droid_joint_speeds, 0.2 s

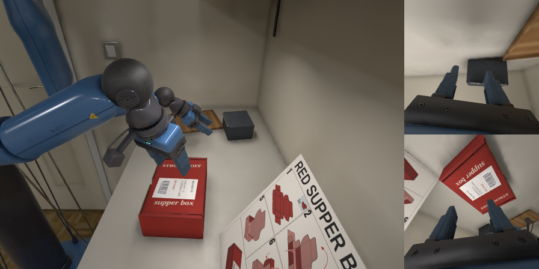R joints -28 35 80 18 -102 -50, 569 117 205, 4 37 -93, -99 11 0, 60. L joints 38 -3 99 0 -48 -18, 480 526 74, 60 46 -66, -42 88 23, 50. Torso joints 803. Base. Camera 801 -215 518, -37 78 -51, 91 42 -1

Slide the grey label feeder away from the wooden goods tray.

[0.00, -0.01, 0.02, 0.00, -0.01, 0.00, 0.36, 0.47, 0.56, -0.71, 0.80, -0.13, -0.18, 0.47, 0.000, 0.000, 0.000, 0.00]
